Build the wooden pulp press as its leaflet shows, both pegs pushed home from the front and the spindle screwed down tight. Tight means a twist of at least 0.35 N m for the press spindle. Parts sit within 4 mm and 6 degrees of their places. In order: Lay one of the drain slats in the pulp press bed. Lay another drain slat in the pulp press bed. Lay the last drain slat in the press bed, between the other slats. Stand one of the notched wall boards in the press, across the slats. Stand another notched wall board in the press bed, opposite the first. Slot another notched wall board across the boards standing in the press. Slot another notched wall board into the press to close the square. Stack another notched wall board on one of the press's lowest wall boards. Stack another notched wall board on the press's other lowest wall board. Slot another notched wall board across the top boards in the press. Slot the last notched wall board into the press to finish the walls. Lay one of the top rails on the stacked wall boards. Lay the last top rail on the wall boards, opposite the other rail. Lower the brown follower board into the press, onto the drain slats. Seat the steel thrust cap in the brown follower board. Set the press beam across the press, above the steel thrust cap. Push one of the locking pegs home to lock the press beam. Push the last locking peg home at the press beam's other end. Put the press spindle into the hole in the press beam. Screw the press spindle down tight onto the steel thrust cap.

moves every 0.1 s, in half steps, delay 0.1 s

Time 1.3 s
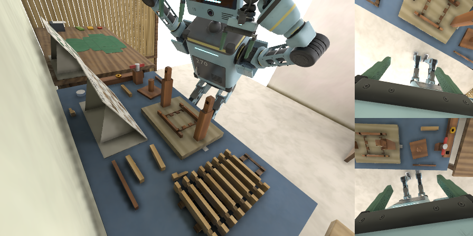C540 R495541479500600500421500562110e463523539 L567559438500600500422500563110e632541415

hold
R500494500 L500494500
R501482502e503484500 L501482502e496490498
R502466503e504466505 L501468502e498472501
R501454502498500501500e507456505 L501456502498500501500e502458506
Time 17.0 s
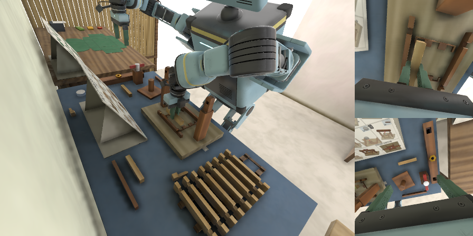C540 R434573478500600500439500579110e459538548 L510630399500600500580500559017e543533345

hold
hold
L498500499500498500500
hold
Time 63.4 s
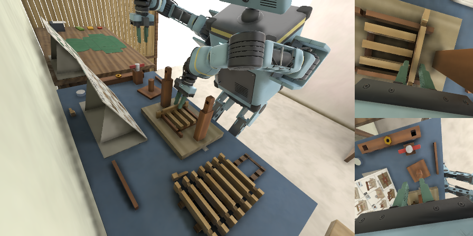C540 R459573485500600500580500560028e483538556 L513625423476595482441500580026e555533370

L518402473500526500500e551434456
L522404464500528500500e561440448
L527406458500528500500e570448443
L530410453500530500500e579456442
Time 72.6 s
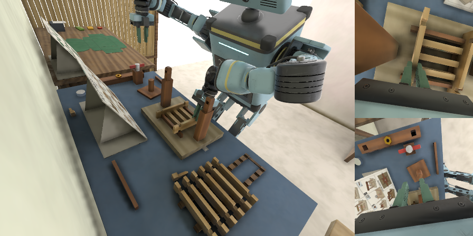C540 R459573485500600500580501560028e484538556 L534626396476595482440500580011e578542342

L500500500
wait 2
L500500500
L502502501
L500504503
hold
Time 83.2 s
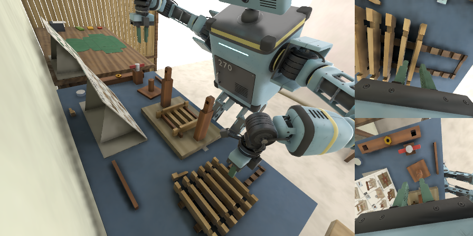C540 R459573485500600500580501560028e484538556 L564633330501600501580499560029e638558326

L501550498
L502526501
L500506500
hold
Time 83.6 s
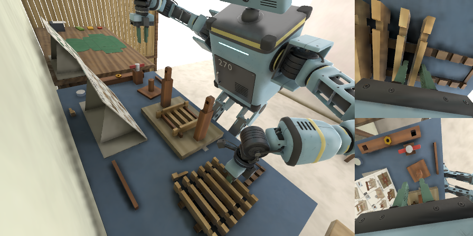C540 R459573485500600500580501560028e484538556 L564640330501600500580499560029e637560326

hold
L500500500500500500471
hold
hold
hold
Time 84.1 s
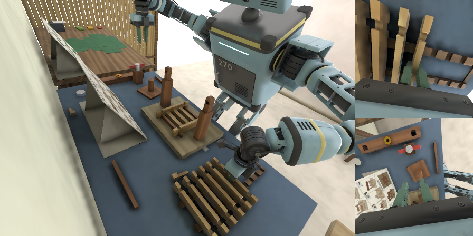C540 R459573485500600500580501560028e484538556 L564640330501600500580499560011e637560326

hold
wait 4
Le494482498
L497500500e485468496
Le490468497
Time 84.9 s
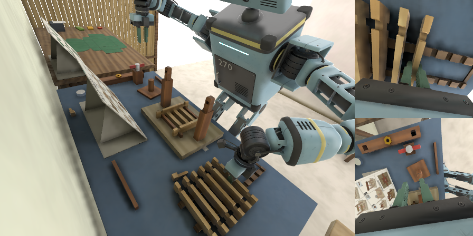C540 R459573485500600500580501560028e484538556 L564640330501600500580499560011e636556326

Le488472499
L496500502e486470499
L494500501502500501500e483466500
Le483466500
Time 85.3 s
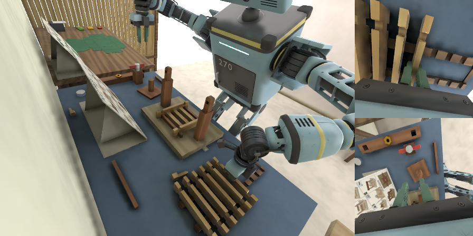C540 R460573485500600500580501560028e484537556 L564640330501600500580499560011e633550326

Le480464500
L497500500e482468501
Le487478500
hold
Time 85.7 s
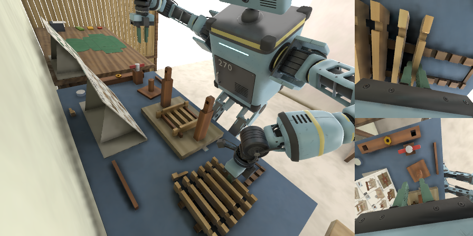C540 R459573485500600499580501560028e484537556 L564639330501600501580499560011e629543326

hold
hold
hold
L497466500e519498502
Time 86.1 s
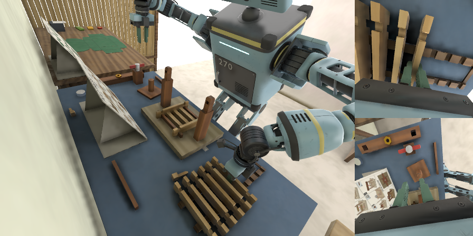C540 R459573485500600500580501560028e484537556 L564640330501600501580499560011e629543326

L494430501e539502502
L488408509e539504502
L484400518e520492503
L474402528e496480502
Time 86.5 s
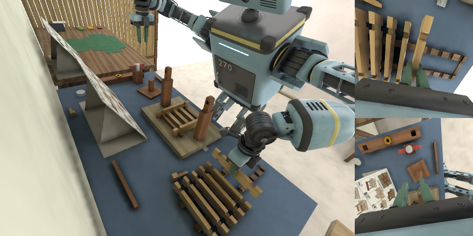C540 R460573485500600500580501560028e484538556 L562621332500600500580500560011e636543327

L468408536e480470503
L463410540500502500500e471456506
L462412541
L458414546
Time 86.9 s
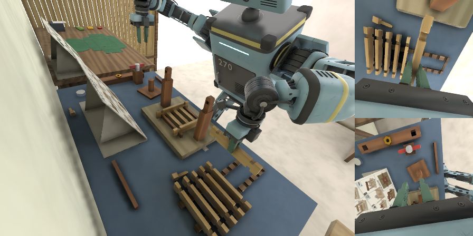C540 R459573485500600500580500560028e484538556 L554601340500600500580500559011e630534328

L453422552
L442444561
L434468571e420464520
L430486577e414468525
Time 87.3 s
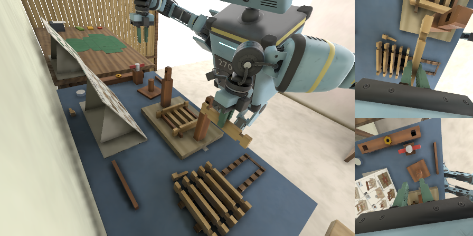C540 R459573485500600500580500560028e484538556 L542588354501600500580499560011e615526331

L428494576e411478528
L427500578e412486531
L428504579e410490537
L430514577e412498541
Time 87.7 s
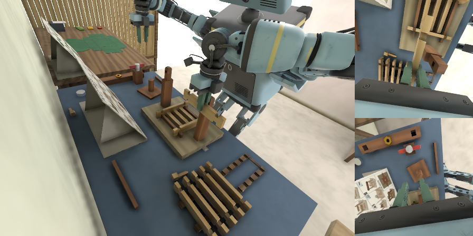C540 R459573485500600500580501560028e484538556 L526588371501600500580499560011e595522338

L432528574e415506544
L437548568e423520540
L443562560e426532539
L449574554e430540540
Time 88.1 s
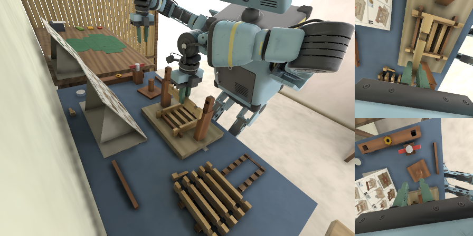C540 R459573485500600500580501560028e484538556 L512597387501600500580499560011e577526348

L454580548e438542539
L465586536
L476584525
L489570512
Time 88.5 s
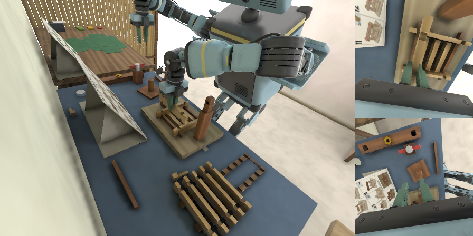C540 R459573485500600500580501560028e484538556 L504616396501600500580499559011e565537355

L496548502499500502500
L500524500
hold
hold
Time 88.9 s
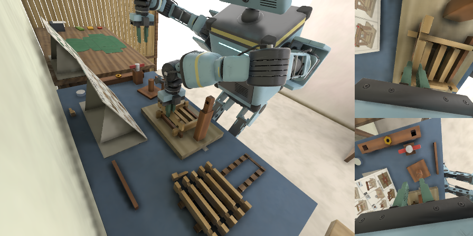C540 R459573485500600500580501560028e484538556 L503622396500600500580500559011e564541356

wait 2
L500502497
L500504497499498502500e498496503
L501508498e499498502
L500510500e499500502
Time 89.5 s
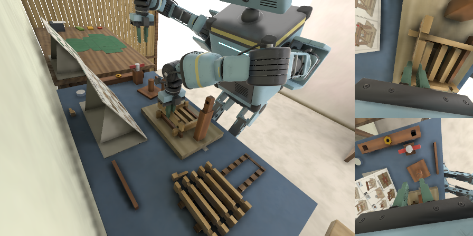C540 R459573485500600500580501560028e484538556 L503623396499600499580501560011e564540356

L501512498
L498510499
L500512500
L500510500
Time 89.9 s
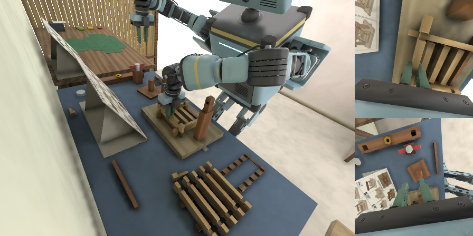C540 R459573485500600500580501560028e484538556 L503626395499600499580501560011e563542356

L500510500
L500512500
L500512500
L500510500
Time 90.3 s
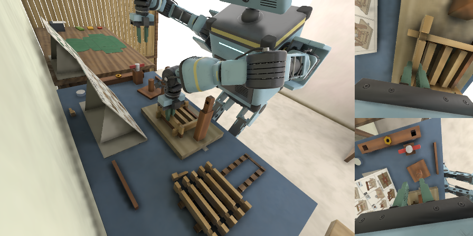C540 R459573485500600500580501560028e484538556 L503628395499600499580501560011e563543356

L500510500
L500500500
hold
hold
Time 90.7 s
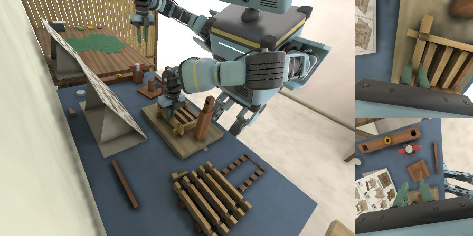C540 R459573485500600500580501560028e484538556 L503629395500600499580501560011e563543356

hold
hold
hold
L500500500500500500515
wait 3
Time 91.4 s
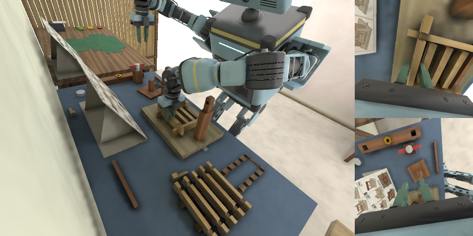C540 R459573485500600500580501560028e484538556 L503629395500600499580501560026e563543356

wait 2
L501466498
L504430495
Re500500500 L511412486e526448485
L518408473e536446479
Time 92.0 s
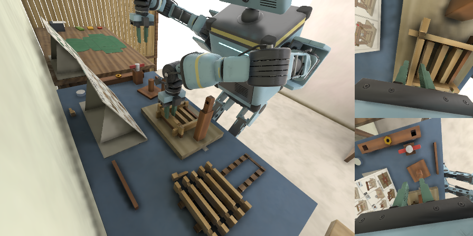C540 R459573485500600500580501560028e484538556 L504619395499600499580501560026e566536354

L528412459e547450470
L540424447e558458463
L549440434500500500500e569470454
L555456426e575480454
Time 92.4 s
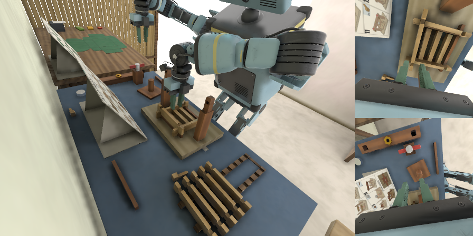C540 R459573485500600499580501560028e484538556 L511601385499600499580501560026e579527346

L559468422e578486456
L562480421e582494457
L561488418e583502460
L562496417e582510464
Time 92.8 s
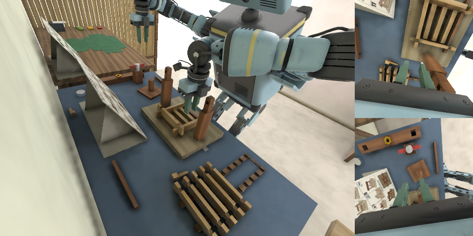C540 R459573485500600499580501560028e484538556 L525594367499600499580502560026e598525336

L562504417e584514468
L562508417e579516474
L561516418500500500500e576520479
L562528421e574530481
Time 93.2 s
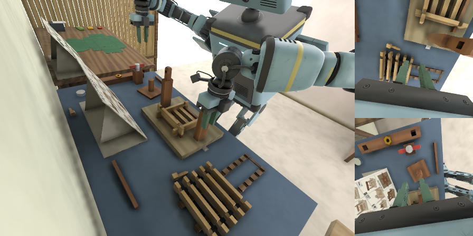C540 R459573485500600499580501560028e484538556 L538595349499600499580501560026e616529330

L556542425e564532485
L553554430e553532490
L544568441
L539580452
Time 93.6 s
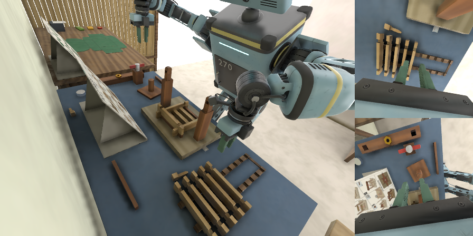C540 R459573485500600499580501560028e484538556 L550605332498600500580501560026e628537327

L528590463
L519596474e501532496
L512598484
L507590490
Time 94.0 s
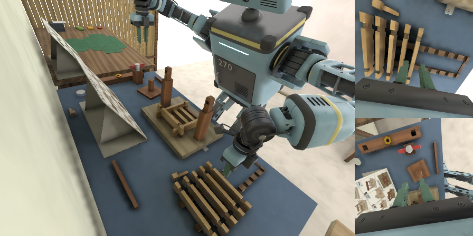C540 R459573485500600500580501560028e484538556 L556628325499600500580501560026e629545326

L504572495
L501550498e494534498
L500524500
hold
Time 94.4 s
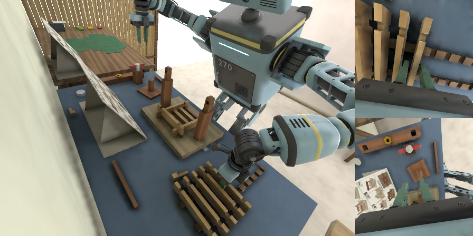C540 R459573485500600500580500560028e484538556 L557640324499600500580501560026e628552325

hold
hold
L500500500500500500474
hold
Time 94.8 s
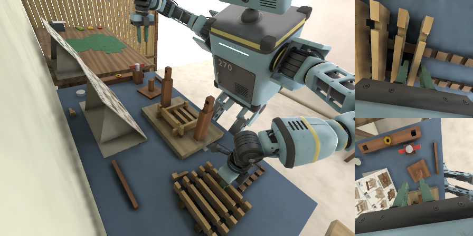C540 R459573485500600500580501560028e484538556 L557640324498600499580502560026e628552325

hold
hold
hold
hold
L498466503
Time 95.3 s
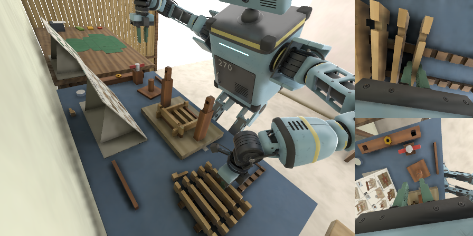C540 R459573485500600500580501560028e484538556 L557640324498600499580502560011e628552325

L497430508
L495408514
L494402521e513464502
L492400527e506462505
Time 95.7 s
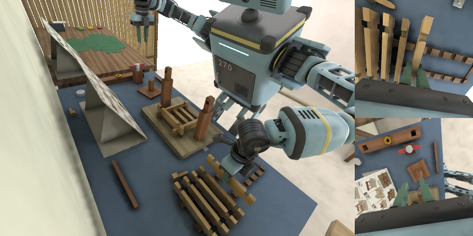C540 R459573485500600500580501560028e484538556 L556624326498600499580502560011e631546326

L492400531e504462505
L492404534e498462506
L490404537e495462506
L488404539e490464507
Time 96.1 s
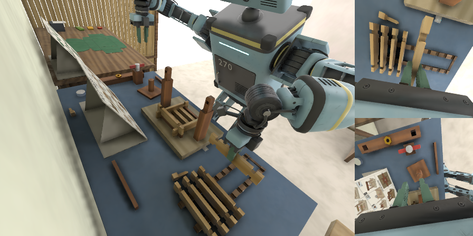C540 R459574485500600500580500560028e484538556 L554602333499600499580502560011e632537327

L486406545e486458509
L483412552e480458510
L481418558e473456512
L480426570
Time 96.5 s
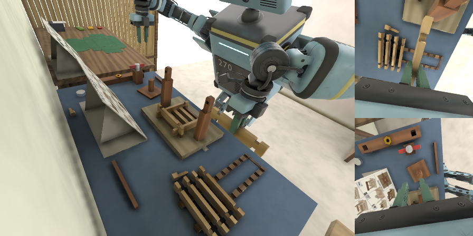C540 R459573485500600500580501560028e484538556 L551582344499600499580502560011e627528330

L478436579
L475452586
L473468592502500501500
L472484597
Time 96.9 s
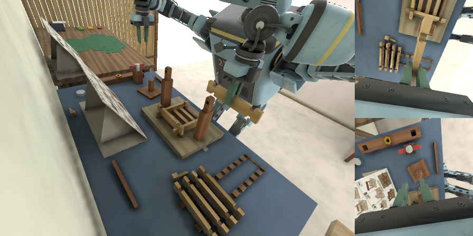C540 R459573485500600500580501560028e484538556 L546569362499600499580501560011e617519334

L471498598e433484520
L471514598e429490522
L472528597e428488529
L474542591e429492532
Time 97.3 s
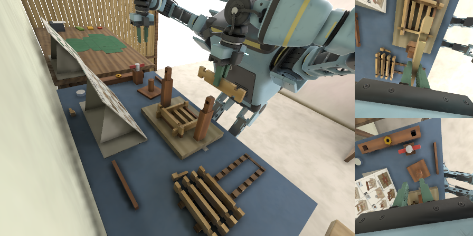C540 R459573485500600500580500560028e483538556 L540570384499600499580501560011e601516339

L478554583e429500532
L479568574e431510528
L479578564
L482586557
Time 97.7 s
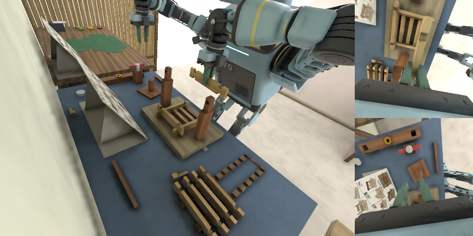C540 R459573485500600500580501560028e484538556 L536584402499600499580501560011e585518346

L486590549
L488594546e444536525
L489596542e446536529
L490594533
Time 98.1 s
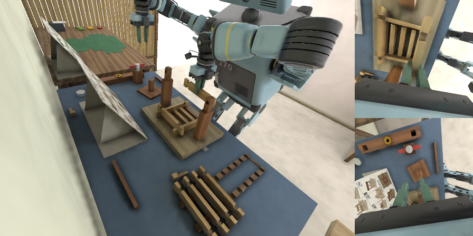C540 R459573485500600500580500560028e484538556 L533604413499600499580501560011e572526352

L492586524
L496566512
L499544504
L499522502
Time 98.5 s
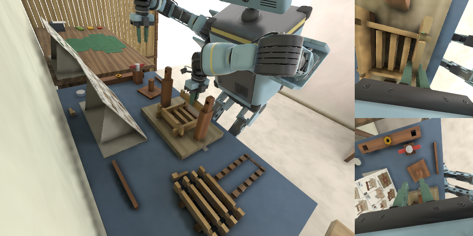C540 R459573485500600500580500560028e484538556 L531621418499600500580501560011e565535355

hold
L500500500
hold
L501500498
L504502498
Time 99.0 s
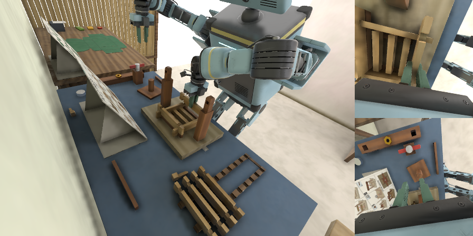C540 R459573485500600500580501560028e484538556 L531623418499600500580501560011e565536355

L506504495
L506508495498500499500
L504510498
L500510500
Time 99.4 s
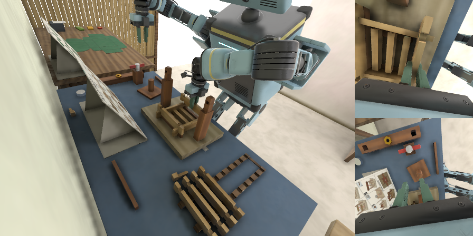C540 R459573485500600500580501560028e484538556 L533624417499600499580501560011e565537355

L499510502
L500512500e496500505
L500512500
L500510500
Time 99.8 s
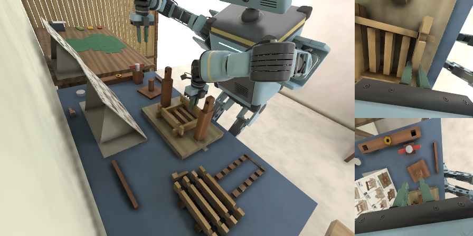C540 R459573485500600500580501560028e484538556 L532627417499600499580501560011e564537356

L500510500
L500510500
L500510500
L500512500
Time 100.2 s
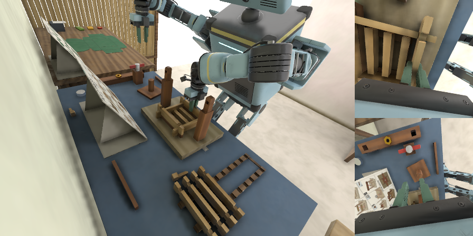C540 R459573485500600500580501560028e484538556 L533629417499600499580501560011e564539356

hold
L500500500
hold
L500500500
